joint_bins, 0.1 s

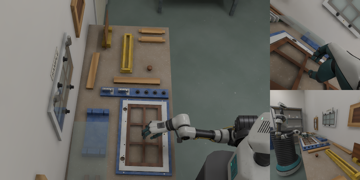R joints -11 19 125 19 -48 2, 452 -256 69, 41 9 -91, 89 16 42, 30, tips 15 24 124, 24 69 126, 7 69 125, -10 40 66, -21 39 59. Torso joints 328. Base. Camera 467 537 1657, 5 -57 -82, -99 -13 3

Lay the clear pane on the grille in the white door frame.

138 118 119 135 131 113 81 128 128 128 128 128 128 128 128 128 128 128 128 128 128 128 128 128 128 128
